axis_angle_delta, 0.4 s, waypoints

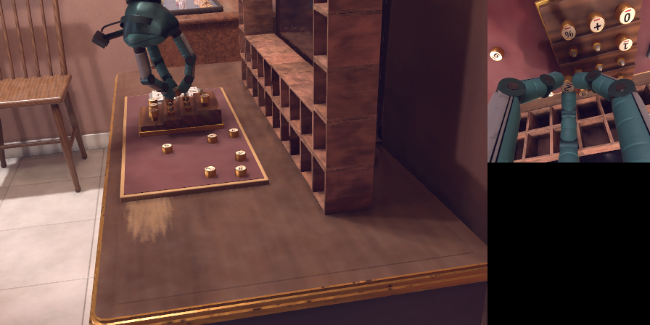R 328 -236 853, 21 -19 -96, 97 -9 23, 12, tips 0 -15 152, 12 7 151, -13 7 152. Base. Camera -482 -825 1143, 80 45 -41, 47 -88 -5

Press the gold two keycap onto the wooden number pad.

position: 2.8 3.3 -0.5; rotation: 0.16 0.37 0.92 35.3; gripper: 0.0; thumb: 0.0 1.1 -0.6; index: -1.3 -0.8 -0.7; middle: 1.5 -0.9 -0.9
base: 0.0 0.0 0.0
